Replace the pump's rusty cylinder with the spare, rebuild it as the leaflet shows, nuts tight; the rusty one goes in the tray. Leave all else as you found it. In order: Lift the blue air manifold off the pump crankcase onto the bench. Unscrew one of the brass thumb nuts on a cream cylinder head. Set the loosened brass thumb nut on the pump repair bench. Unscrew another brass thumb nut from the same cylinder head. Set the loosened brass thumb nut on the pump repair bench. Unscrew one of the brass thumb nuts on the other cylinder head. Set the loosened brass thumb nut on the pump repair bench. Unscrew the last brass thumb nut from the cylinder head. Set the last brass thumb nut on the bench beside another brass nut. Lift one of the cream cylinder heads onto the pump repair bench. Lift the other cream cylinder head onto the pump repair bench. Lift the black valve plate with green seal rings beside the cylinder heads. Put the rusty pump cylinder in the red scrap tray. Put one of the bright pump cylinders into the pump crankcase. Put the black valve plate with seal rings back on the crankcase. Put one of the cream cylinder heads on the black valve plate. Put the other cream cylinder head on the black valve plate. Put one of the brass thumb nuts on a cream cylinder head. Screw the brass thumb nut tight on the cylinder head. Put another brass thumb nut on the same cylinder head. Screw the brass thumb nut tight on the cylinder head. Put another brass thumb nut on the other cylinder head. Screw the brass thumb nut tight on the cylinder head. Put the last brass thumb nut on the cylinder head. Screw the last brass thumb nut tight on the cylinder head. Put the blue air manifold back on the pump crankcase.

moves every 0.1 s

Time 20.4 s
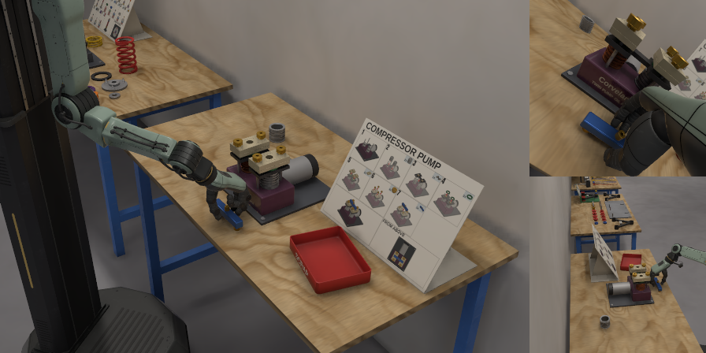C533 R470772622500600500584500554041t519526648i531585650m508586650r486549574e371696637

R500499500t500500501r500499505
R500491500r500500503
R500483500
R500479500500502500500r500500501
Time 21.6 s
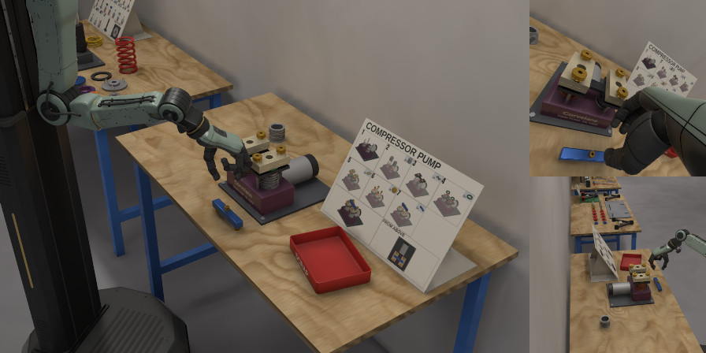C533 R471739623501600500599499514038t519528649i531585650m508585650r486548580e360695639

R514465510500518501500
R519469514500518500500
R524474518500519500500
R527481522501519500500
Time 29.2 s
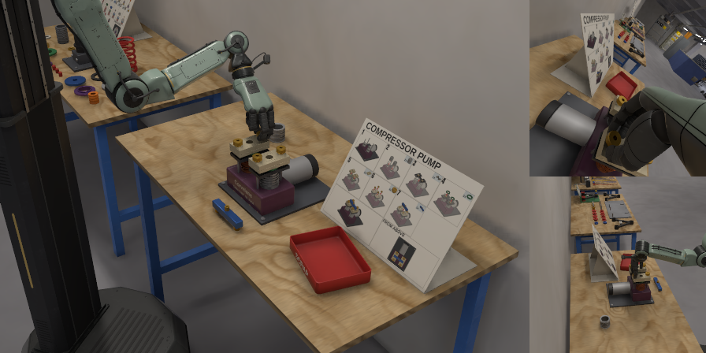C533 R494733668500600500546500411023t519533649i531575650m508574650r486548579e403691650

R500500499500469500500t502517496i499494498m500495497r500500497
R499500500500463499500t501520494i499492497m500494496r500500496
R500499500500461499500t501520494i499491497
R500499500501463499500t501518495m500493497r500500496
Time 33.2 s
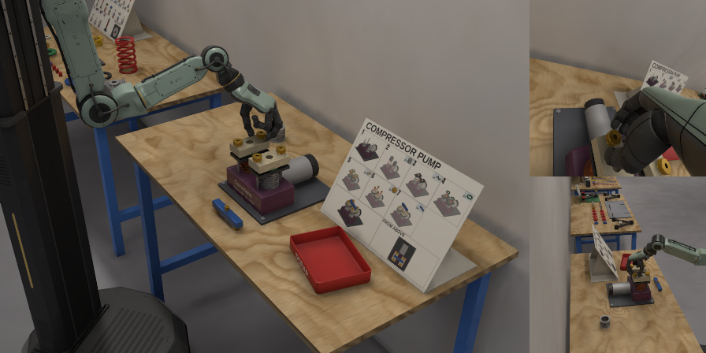C533 R493733667500600501597500477034t519530649i530583650m508583649r486548580e386695638

R501500500499532500500
R500499501499535500500
R500499501499538500500m500501500
R500500500499537500500t501504500i500496500m500497500
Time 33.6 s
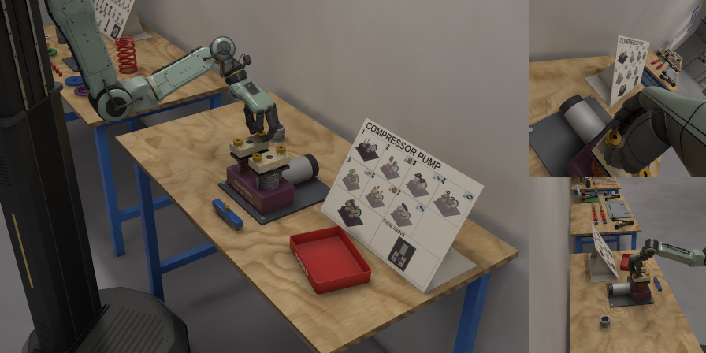C533 R493732667501600501572500431034t519530649i530583650m508583649r486548580e394694645

R501500500500534501500t501507500i500493500m500494500
R501499500500524501500t500510500i500490500m500490500
R500499500499512501500t500504500i500495500m500491500
R500499500499505501500t500498500m500496501
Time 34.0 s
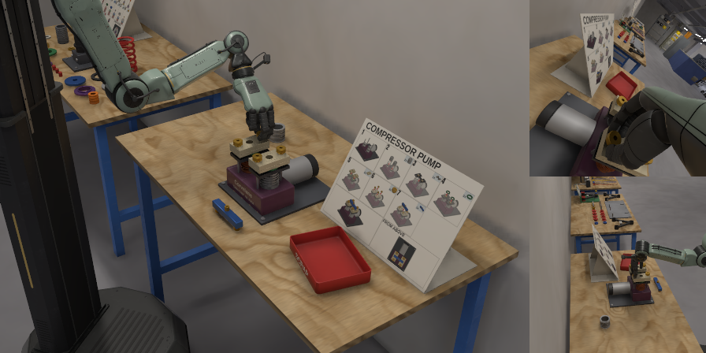C533 R494732668500600500542500409021t519535649i531576651m508575649r486548580e403691651

Rt501502499i500497499m500501500
Rt501511497i499494498m500499498r500500498
Rt502518495i499491497m499495497r500500496
Rt502521494i498489497m499493497
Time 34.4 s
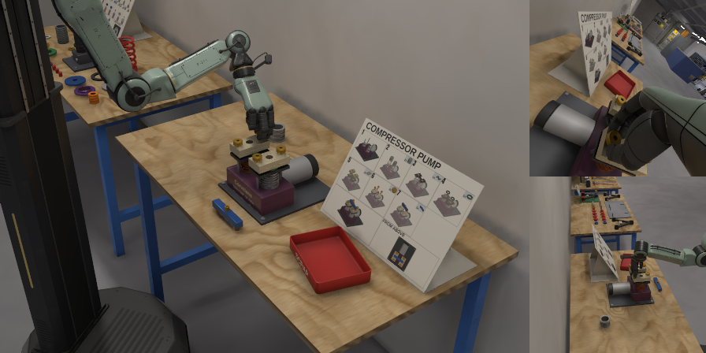C533 R494733668500600500541500409019t519536648i531575650m508573649r486549577e404691651

R500499499500491500500r500500496
R500499499501478500500r500500497
R500500499501468499500r500500497
R499500499500463499500r500501497
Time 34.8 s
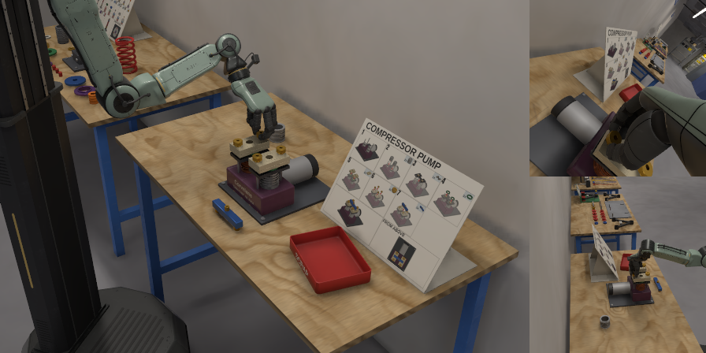C533 R494733668500600500571500429018t519537648i531575650m507573648r486549573e397693646

R499499499500461500500r500501497
R500500499500463500500
R500500499501466499500t501518495r500501497
R500499499501468499500
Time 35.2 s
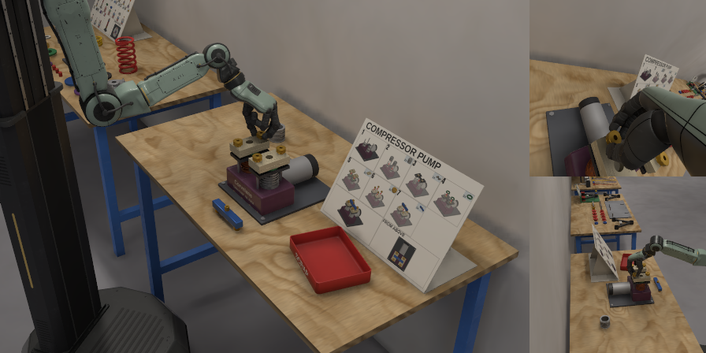C533 R494732667500600500597500476018t520537648i531575651m507573648r486550570e387695639

R500500500500469499500
R500500500500469500500i498488496r500501498
R499500500501470500500
R499500500501470500500
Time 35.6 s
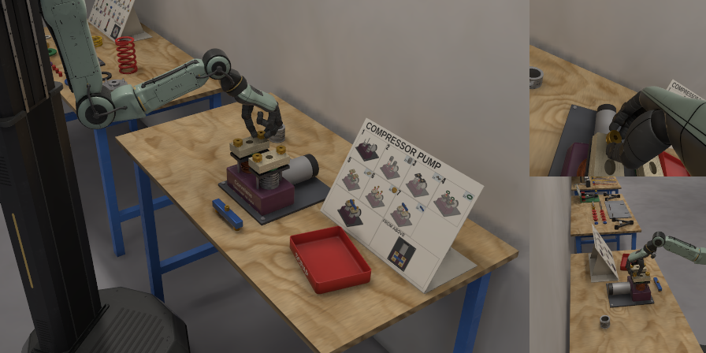C533 R494732667500600500598500522018t519537648i531575650m507573649r486551567e384696637

R499500500501470500500
R499500500500470500500
R499500500500470500500
R499500500500468501500
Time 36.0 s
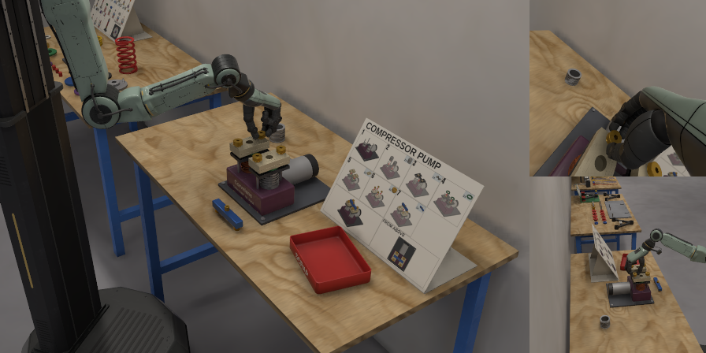C533 R494732667501600499577500563018t519538648i531575650m507574649r486551567e389695636

R499500500501466501500
R499500500501464501500
R499500500500461501500
R499500500500458500500
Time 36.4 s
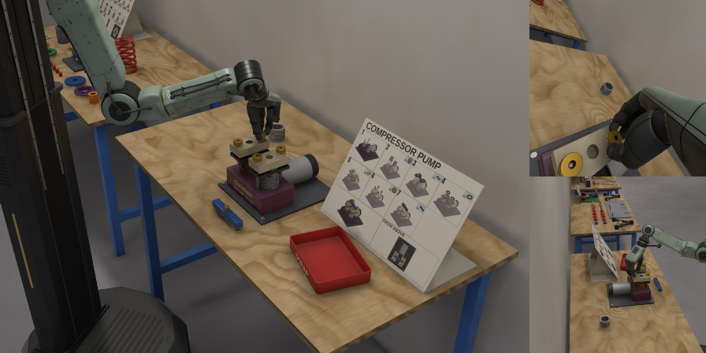C533 R494732667501600500530500595018t518538648i531575650m507574649r486551567e403692635

R499499500500458500500
R499499500499462501500
R499499500499470501500t501511497i499492498m500495498
R498499500500483501500t500503500i500498500m500499500
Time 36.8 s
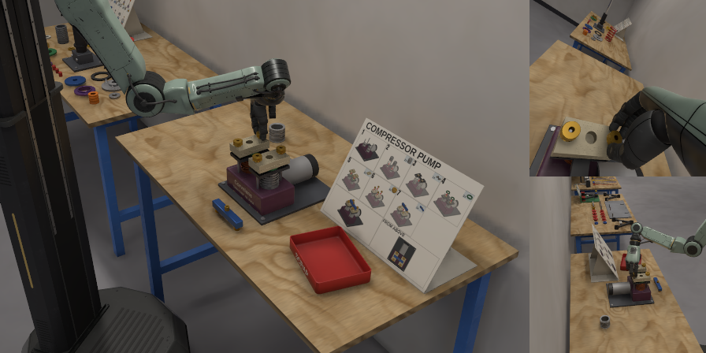C533 R494732668500600500479500598018t518537648i531575650m507574649r486551567e419686636

R498499500500497501500t501500500i500501500m500501500
R498500499500515500500t501500500
R499500499500529500500t501500500i500502500m500501500
R499500499500539500500i500502500m500501500
